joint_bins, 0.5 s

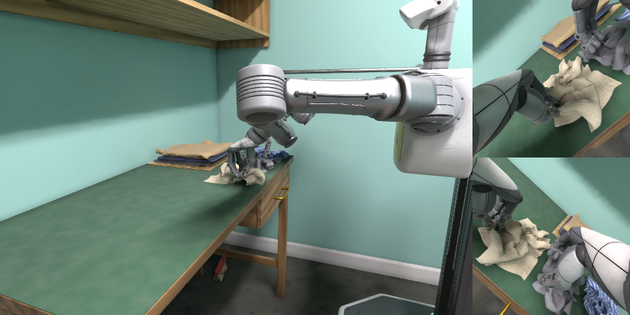R joints 72 50 -74 125 42 -78 82, 613 -63 878, 3 1 -100, 98 22 3, 44, tips 14 21 134, 25 81 135, 6 81 135, -11 82 131. L joints 83 55 -97 126 37 -68 99, 613 97 846, 4 0 -100, -99 12 -4, 0, tips 16 -37 134, 25 -50 134, 6 -50 135, -11 -52 131. Torso joints 608. Base. Camera 194 1063 1171, 40 -88 -25, -91 -41 -1

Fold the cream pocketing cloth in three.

127 128 127 128 127 128 128 109 128 128 128 128 128 128 128 128 128 128 128 128 129 148 125 135 134 143 113 0 128 128 128 128 128 128 128 128 128 128 128 128 130 128 128 128
